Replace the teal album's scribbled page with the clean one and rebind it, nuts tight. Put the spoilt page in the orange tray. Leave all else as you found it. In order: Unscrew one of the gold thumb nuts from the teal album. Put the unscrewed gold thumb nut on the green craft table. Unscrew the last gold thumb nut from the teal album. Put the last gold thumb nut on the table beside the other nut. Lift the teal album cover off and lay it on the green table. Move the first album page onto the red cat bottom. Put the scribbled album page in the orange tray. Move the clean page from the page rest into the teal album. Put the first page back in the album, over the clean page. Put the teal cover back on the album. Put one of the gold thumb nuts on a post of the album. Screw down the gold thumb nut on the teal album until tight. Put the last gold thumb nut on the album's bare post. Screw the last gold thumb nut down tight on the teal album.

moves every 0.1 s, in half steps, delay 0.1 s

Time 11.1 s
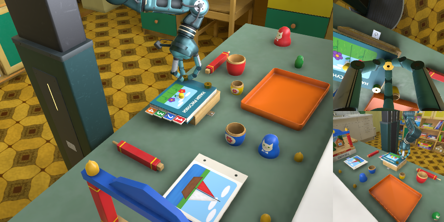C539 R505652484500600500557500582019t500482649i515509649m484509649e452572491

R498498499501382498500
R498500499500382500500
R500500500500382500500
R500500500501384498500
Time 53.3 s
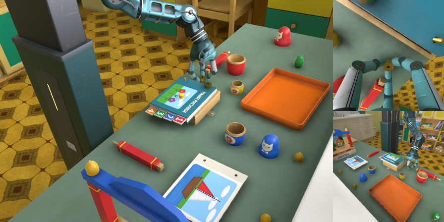C539 R522665499500600500420500560020t500482651i515509651m484509651e452576493

R500508500t500511495i486491493m514491493
Rt500504498i495497498m505497498
Rt500499500i501500500m499500500
R498502499t500499500
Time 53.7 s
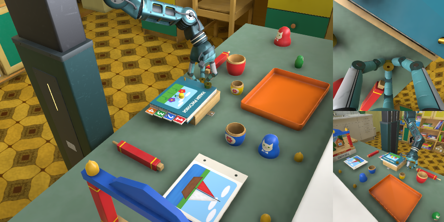C539 R522666499500600500420500560021t500481651i516509652m484509651e453575493

Rt500498500i501501500m499501500
Rt500498500i502501500m498501500
Rt500496500i503502500m497502500
Rt500496500i504502500m496502500
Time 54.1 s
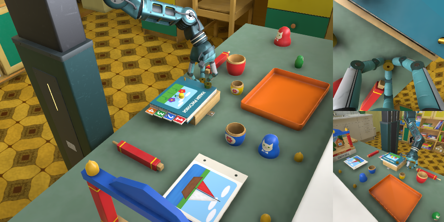C539 R522666499500600500420500560025t500479651i517510651m482510651e453575493

Rt500496500
Ri503502500m497502500
hold
hold
Rt500497501m498501501
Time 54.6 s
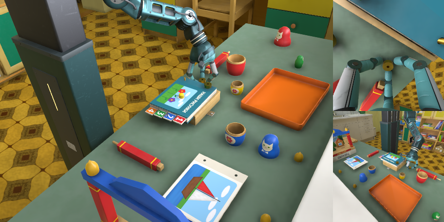C539 R522666499500600500420500560032t500475651i521512651m479512651e453575493

Rt500504499i493496498m507496498
Rt500511496i485491493m515491493
R500500500t500515494i481489490m519489490
R502492501t500494503i508504503m493504503
R503482499t500492503i510506504m490506504
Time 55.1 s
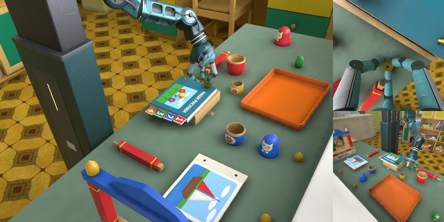C539 R522666499500600500420500560020t500480650i515509649m484509649e453576493

R501476498500504500500t500491504i512507505m489506505
R501484498t500496501i505503502m495503502
Rt500501500i501500500m500500501
Rt500502499i498499499m502499499
